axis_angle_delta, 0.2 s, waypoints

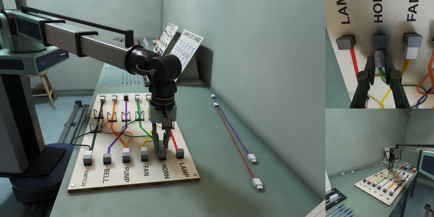R 748 -528 40, 0 0 -100, -98 -20 0, 16. Camera 760 -1053 415, -2 90 -44, 100 4 4

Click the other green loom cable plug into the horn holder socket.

position: 0.4 -2.1 0.0; gripper: 0.0
